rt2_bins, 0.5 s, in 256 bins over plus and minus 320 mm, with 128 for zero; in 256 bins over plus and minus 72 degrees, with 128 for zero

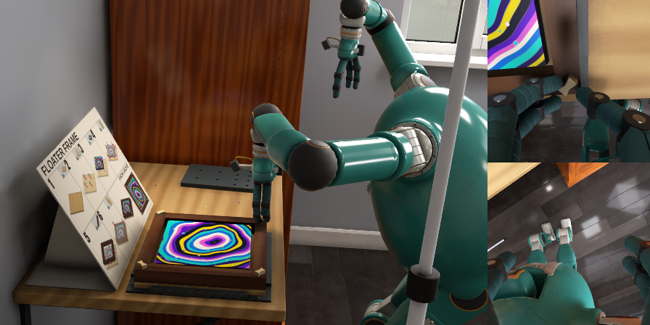R 281 -177 283, 0 0 -100, -17 -99 0, 113, tips 0 -65 145, 12 64 147, -12 65 146. L 365 292 70, -5 4 -100, 15 -99 -5, 14, tips 0 16 146, 12 -15 147, -12 -14 146. Base. Camera -13 1618 736, 29 -89 -36, -94 -33 5

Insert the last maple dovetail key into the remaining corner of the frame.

0 128 128 128 128 128 128 28 128 128 128 128 128 128 128 128 128 128 128 132 128 128 128 191 128 133 128 128 123 128 128 123 128 128 128 128
